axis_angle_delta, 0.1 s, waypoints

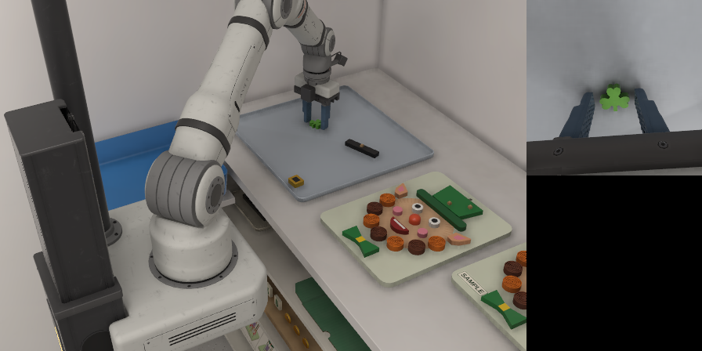R 563 408 860, 0 0 -100, 35 -94 0, 46. Base. Camera -240 -937 1808, 35 73 -58, 89 -45 -3

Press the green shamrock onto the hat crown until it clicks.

position: 0.0 0.0 0.0; gripper: 0.0
base: 0.0 0.0 0.0
